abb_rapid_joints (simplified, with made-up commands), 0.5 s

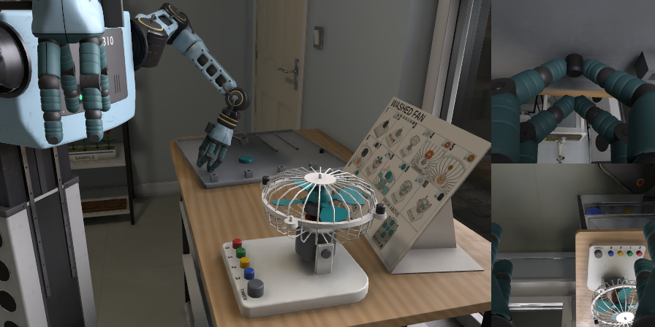R joints -14 111 45 121 -57 102 101, 342 -290 371, 0 0 -100, -57 82 0, 112, tips 19 -66 131, 19 66 131, -19 66 131, -19 -66 131. L joints 63 116 -107 119 -80 70 -55, 129 433 34, -36 -30 -88, 64 -77 0, 9, tips 18 14 131, 19 -12 131, -19 -4 131, -19 7 130. Torso joints 734. Base. Camera 677 -653 483, -34 88 -34, 93 36 1
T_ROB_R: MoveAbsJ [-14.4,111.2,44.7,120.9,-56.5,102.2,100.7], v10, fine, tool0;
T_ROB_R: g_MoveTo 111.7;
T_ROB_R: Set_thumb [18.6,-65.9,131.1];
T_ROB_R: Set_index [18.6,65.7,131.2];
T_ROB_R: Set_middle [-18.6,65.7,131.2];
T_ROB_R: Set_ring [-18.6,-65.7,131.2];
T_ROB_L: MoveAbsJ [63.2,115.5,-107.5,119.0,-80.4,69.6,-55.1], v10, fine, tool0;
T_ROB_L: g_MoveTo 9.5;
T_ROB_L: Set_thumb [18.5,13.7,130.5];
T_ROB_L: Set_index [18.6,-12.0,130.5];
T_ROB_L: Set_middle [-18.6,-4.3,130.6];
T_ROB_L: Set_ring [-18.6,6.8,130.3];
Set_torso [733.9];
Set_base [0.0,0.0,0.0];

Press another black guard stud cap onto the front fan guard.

T_ROB_L: MoveAbsJ [66.5,101.0,-88.3,126.9,-82.5,92.5,-53.6], v200, fine, tool0;
T_ROB_L: g_MoveTo 0.0;
T_ROB_L: Set_thumb [18.4,5.1,127.2];
T_ROB_L: Set_index [18.6,2.2,124.2];
T_ROB_L: Set_middle [-18.6,9.7,123.3];
T_ROB_L: Set_ring [-18.6,-6.0,123.6];
Set_base [-0.1,0.1,0.0];
